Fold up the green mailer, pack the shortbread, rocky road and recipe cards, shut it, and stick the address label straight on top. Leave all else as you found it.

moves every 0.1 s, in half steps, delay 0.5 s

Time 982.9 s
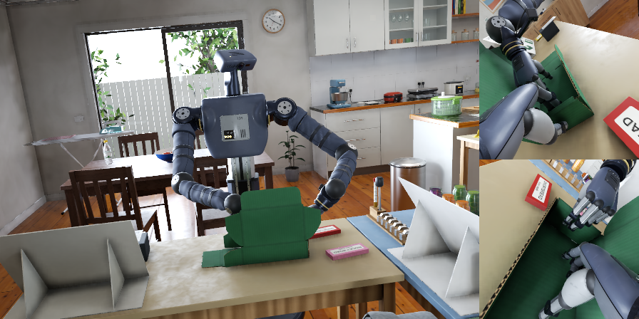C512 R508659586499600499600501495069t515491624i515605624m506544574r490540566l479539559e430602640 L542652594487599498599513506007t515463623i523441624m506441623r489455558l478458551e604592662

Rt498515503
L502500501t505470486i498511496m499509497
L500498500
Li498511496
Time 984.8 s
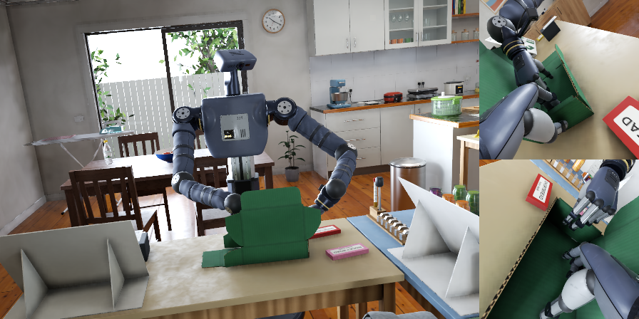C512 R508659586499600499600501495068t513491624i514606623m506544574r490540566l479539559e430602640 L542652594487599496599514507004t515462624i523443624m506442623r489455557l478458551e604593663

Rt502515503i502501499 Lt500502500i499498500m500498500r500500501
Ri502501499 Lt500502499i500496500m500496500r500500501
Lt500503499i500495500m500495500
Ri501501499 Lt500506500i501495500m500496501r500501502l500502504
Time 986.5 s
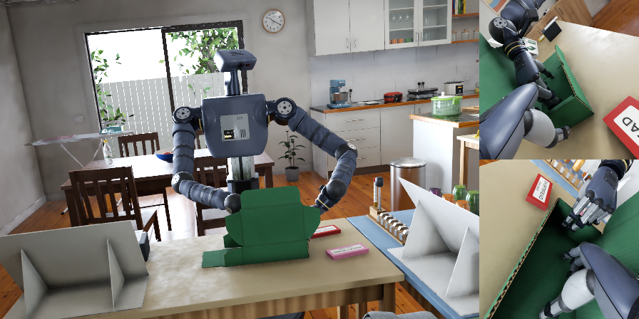C512 R508659586499600499600501495068t514491624i515606624m506544574r490540566l479539559e430602640 L542652594485599495599515508023t515473625i524435625m506434625r490462563l478461558e604593664

R489510507i502501499 L495472493510500485500r499497508
R487484513 L493452492506498487500r499497504
R489460517 L495440493504496488500r500500497
R492448517t501500500i499500500 L496440499503496490500r500501494
R495466509t499490498i499499500 L499464502
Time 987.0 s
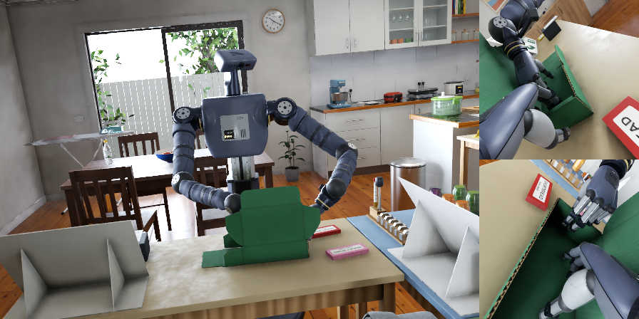C512 R508659586499600499600501495068t515491624i515605624m506544574r490540566l479539559e430603640 L542651594489599496599511508030t514476625i524431625m506431625r491461569l479461559e604592663

R499490502t498488498i498499500 L500490500r500500496
Lr500500498
Rt499496499 Lr500500498
L499502502
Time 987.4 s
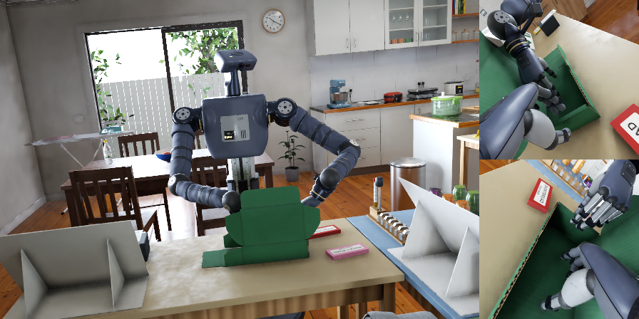C512 R506655588499600500600501496053t517505627i517603625m506544574r490540566l479539559e425603640 L542642592498600500599502510031t514476625i524431625m506430625r490458575l479461559e606588660

Rt500499499i502503499m500500504 Lr500500498
Rt500497499i504505499m499502520 Lr500501498
Rt500496499i507506499m499523542
Rt500495499i507507498m500555544
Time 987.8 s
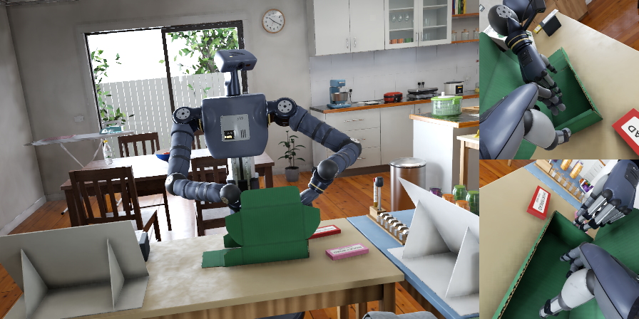C512 R506650589500600500600500496063t515494625i515599626m506544574r490540566l479539559e423602640 L542637592500600500599500511031t514476625i524431625m506430625r490459568l479461559e606586659

Rm501553528
Rm501535509
Rm501517500
hold
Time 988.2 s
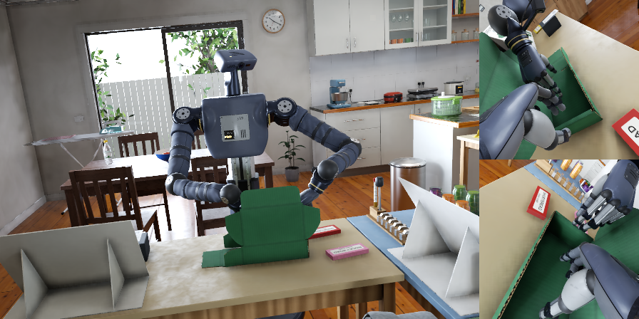C512 R506650589500600500600500496064t515492624i517599626m506543581r490540566l479539559e423602640 L542637593500600500599500511031t514476625i524431625m506430625r490459567l479461559e606586659

R496500502t500504501i500497500m500497499
R471492507500506500500t500512501i500489500m500489499
R445486515500512500500t500514501m500489500
R432484517500514500500t500513500m500488500e430502523
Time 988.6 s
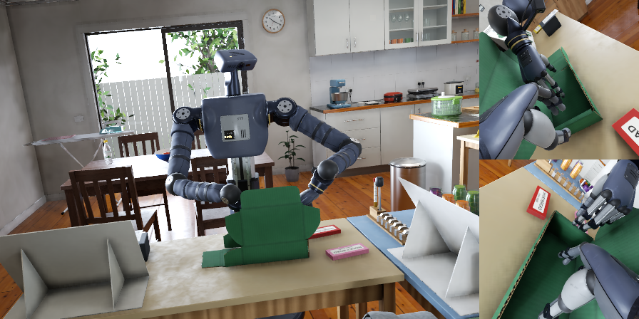C512 R506650589500600500600500496096t515488623i523603625m506600626r490540566l479539559e423602640 L542637593500600500599500511031t514476625i524431625m506430625r490460566l479461559e606586659

R433482516500514500500t500512500i501492499m500488500 L492500501498498499500
R435482514500514500500t500513500i500489500m500488500 L456504498500488500500
R436482510503516500500t500513500i500488500m500488500 L417510498500478500500
R433482503503520500500t500511500i500488500m500488500 L403514496500476500500
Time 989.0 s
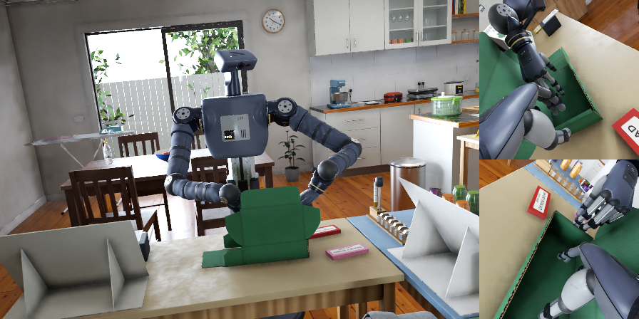C512 R502649590500600500600500492085t515496624i523594627m506597625r490540566l479539559e417604643 L542637592500600500599500511031t514476625i524431625m506430625r490460566l479461559e606586659

R434482496503522500500t500501500i500499500m500499500 L410524497500478500500
R438482494506522499500t501511498i500494499m500495498r500500498l500500499 L443544498498486499500
R442480492506522499500t500502500i500496500m500497500r500500501l500500501 L476564501
R443480491504524498500t500503500r500500501 L493570502499498502500
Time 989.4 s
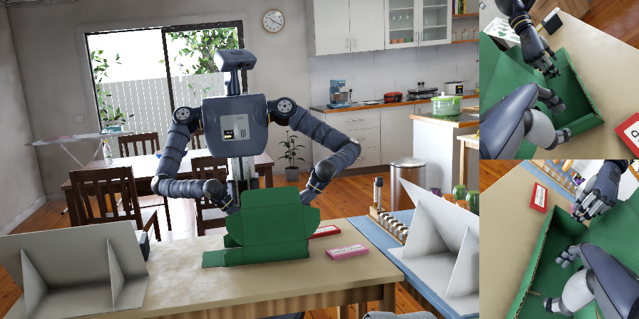C512 R487645594500600500598500481056t515512624i524583625m506582625r490540566l479539559e402603649 L535638592500600500599500517031t514477625i524431625m506430625r490460566l479461559e603589657

R445480489504524498500t500506500i500496500m500497500r500501500l501500500 L496564502
R449480487504522498500t499500500i500499500m500499500r500500499 L497550500
R457478483504522498500r500499500 L497540500
R469476481504524498500i500501500m500501500r500500501 L500532500
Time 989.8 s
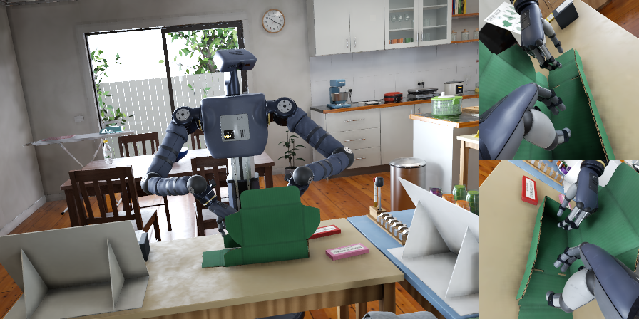C512 R473641593501600503594500465038t516522624i524575625m506574624r490540565l479539559e392602654 L519645592501600500595499530031t514477625i524431625m506430625r490460566l479461559e595596655

R480474474504524498500m500501500l500500501 L503538503t500498500e496506499
R492474465505524497500 L503540503t500497500
R498474460505524497500 L505540504t500498500
R504474460505522497500 Lt500493499i499501500m500502499r500500499l500500499
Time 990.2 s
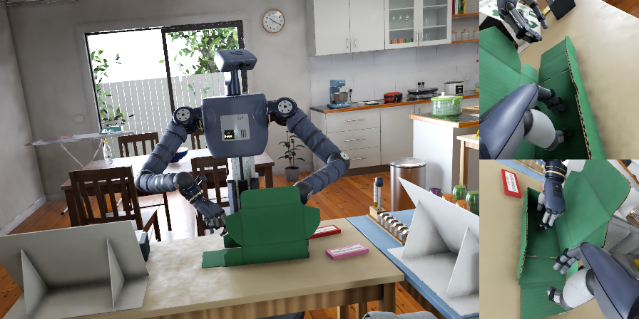C512 R461636590504600505586500449032t515524624i524571625m506571625r490540566l479539559e386599657 L518658592500600500595500530032t515477625i524431625m506430625r490460566l479461559e592600656

R508472458504522498500 Lt500489498i499503500m500504499r500500497l500500497
R516476461501524498500 Lt501486498i499504500m500505499l501500497
R522480463500522497500 Lt501485497i499505499m500504499r500500497
R528486466498520499500 Lr500500497l501499498
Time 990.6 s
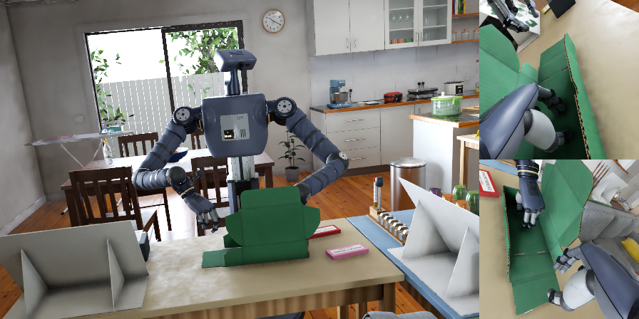C512 R457629586508599507575499434035t515522624i524572625m506572625r490540567l479539560e386598655 L518658591501600499595499531033t515480624i524431625m506431625r490460566l479461559e592599655

R529490470497518500500 Lt501487498i499504499m500499500l500500498
R518496481 Lt501488499r500500497l500500498
R506500489 Lr500500497l500500498
R501504493 Ll500499498
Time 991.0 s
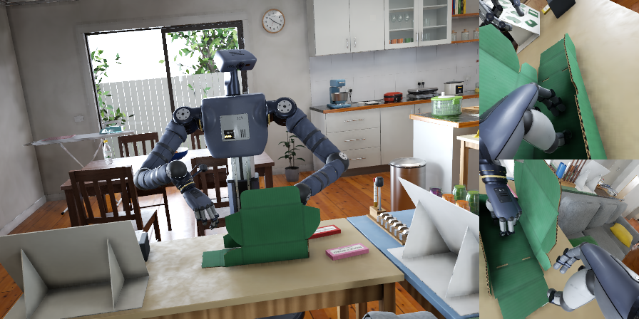C512 R459624579510599508564499423035t515522624i524572625m506572625r490540567l479539560e389597652 L518658591500600499595500531032t515480624i524431625m506434624r490460564l479461557e592599655

Li500504500r500499498l500499498
Lr500499498
Lt500490499i500503500l500499499
R501506493 Lr500499499l500499499
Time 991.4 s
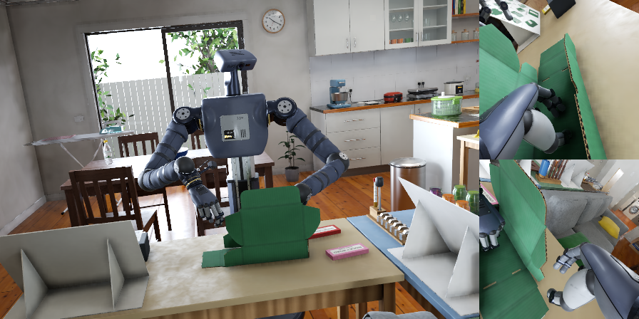C512 R464621574512599504554497416035t515522624i524572625m506572625r490540567l479539560e394598648 L518658591500600499595500531031t515479624i523431624m506435624r490460560l479460554e592599655

R500508490 Lt500491499m500499500
R503506490 Li499502500r500498499
Lt500492499
R501504493 Lr499499500l501500501
Lt500491499i500502500
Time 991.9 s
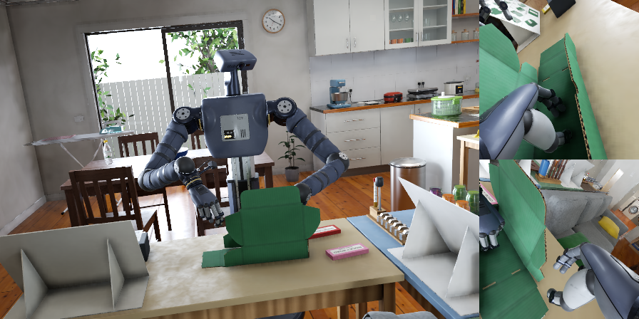C512 R464621574512599504554497416035t515522624i524572625m506572625r490540567l479539560e394598648 L518658591501600499595500531031t516479624i524432625m506435624r490459557l478459552e592599655

R502504494 Lt500490499
R525504492500504500500 Lt500489499i500503500
R557506489498506499500 Ll500500499
R570506487500504500500 Lr500499499
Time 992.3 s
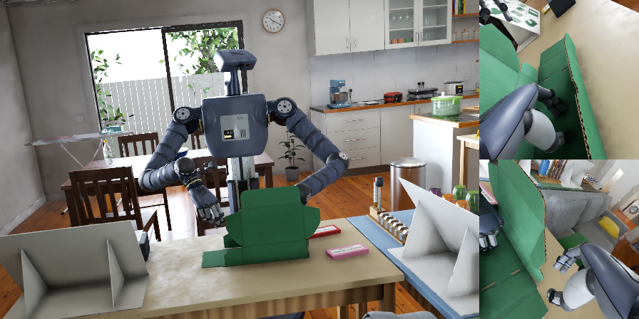C512 R464621573512599504554497416035t515522624i524572625m506572625r490540567l479539560e395598648 L518658591501600499595500531031t515479624i523432625m506434624r490457557l478458551e592599655

R565504486
R548504485499492502500
R528504487499478502500 Lt500491499i499502500
R513504487500468500500
R504504488500464500500 Lr500501500l500500501
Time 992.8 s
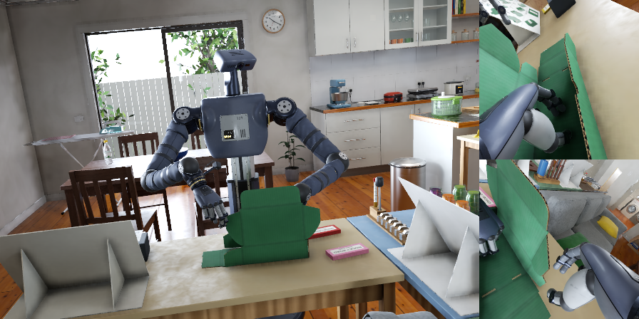C512 R470621573513599503552496415035t515522624i524572625m506572625r490540567l479539560e399599646 L518658591501600499595500531031t515479624i524432625m506434624r490457557l478458552e592599655

R502504488502464501500 Lt500492499r500501501
R500504487502462501500
R500504487502462501500 Lm500499501
R498504486502462501500
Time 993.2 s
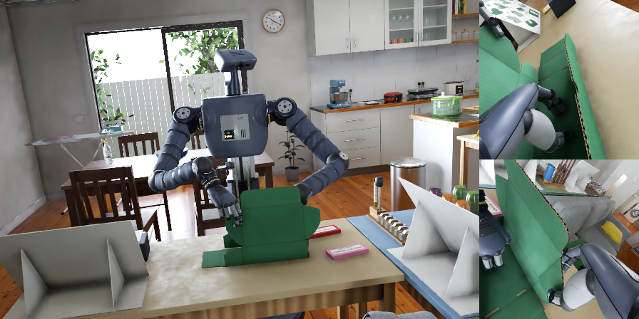C512 R481621571511599504561497421035t515522624i524572625m506572625r490540567l479539560e406597640 L518658591500600499595500531031t515479624i524432625m506434624r490457556l478458551e592599655

R500504484500462500500 Lt500490499i500502500m500500501l501500500
R500504484499462502500
R501504483500462503500t500500501
R503504484502462501500
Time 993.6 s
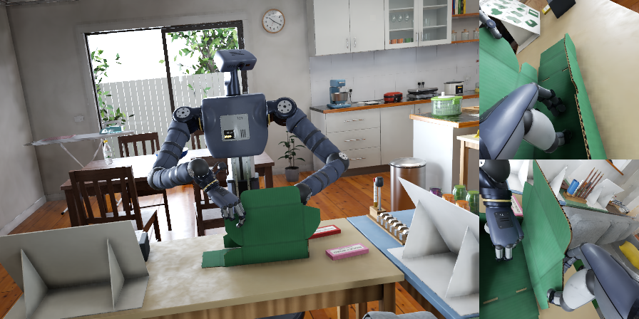C512 R481622570508599507581497441036t515522624i524572625m506572625r490540567l479539560e407593636 L518658591500600499595500531031t515479624i523432625m506434624r490458557l478458552e592599655

R500504490502482501500 Lt500492499i500501500
R499504494500512500500t499501500
R498504499501528498500i500498500 Ll500500501
R498504499501532498500i500499500 Lr500500501
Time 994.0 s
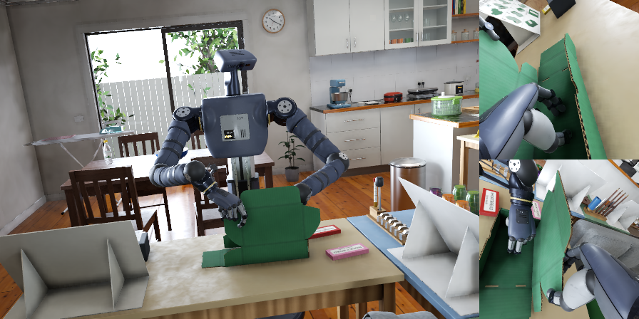C512 R481622568506599508593498463036t515522624i524573625m506572625r490540567l479539560e410590633 L518658591500600499595500531032t515479624i524432625m506433625r490458557l478458552e592599655

R497504497501534498500t499500499 Lt500491499i500502500m500500499
R490506497501534498500 Lt500490499r500500499
R475506496500532500500 Ll501500499
R460504496500530500500 Lt500489499i499503500m500501500
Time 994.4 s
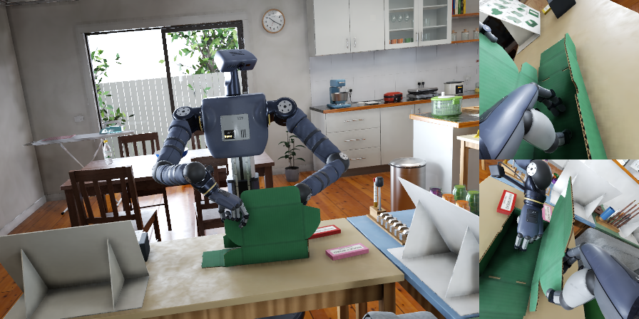C512 R481621567504600509597499474036t516521625i524572625m506572625r490540567l479539560e413587630 L518658591500600499595500531031t516479624i524432625m506434625r490458557l478458552e592599655

R447508496501522498500 Lt500488499r500499499l500500499
R437512496501512498500
R432514499
R432514499 Lt500490499i500502500m500499500
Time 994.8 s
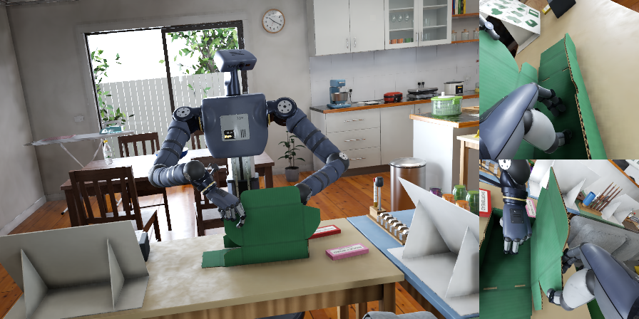C512 R480621568507599508587498451035t515522624i524572625m506572625r490540567l479539560e408591635 L518658591500600499595500531031t516479624i524432625m506434624r490458558l478458553e592599655

R451512497 Lt500491499
Lt500492499
R498504493 Li500501500r500501501l501500501
Lt500492499m500499500
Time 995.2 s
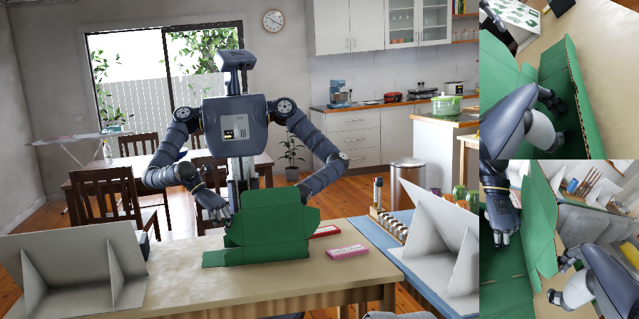C512 R468622569509599506577497437035t515522624i524572625m506572625r490540567l479539560e399594641 L518658591500600499595500531031t515479624i523432625m506435624r490457556l478458551e592599655

hold
Rt500498501i500503501m500498500 Lr500500501
Rt500490502i498513502m499487492
Rt500478501i496524501m499474473
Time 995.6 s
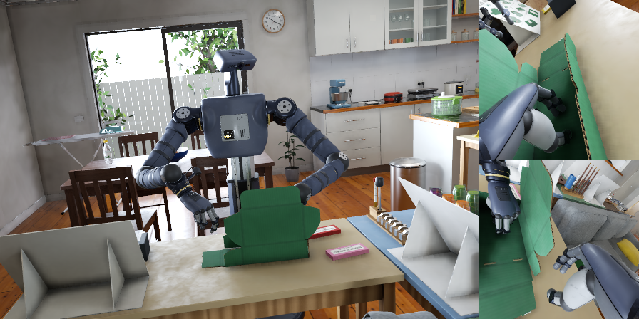C512 R458624569510599506577497437035t515521624i524572625m506572625r490540567l479539560e393594645 L518658591501600499595500531031t515479624i524432625m506434624r490457556l478459551e592599655

Rt501473499i494525499m500475462
Rt500477497i494521496m501488464
Rt500486497m501499479
Rm500499489
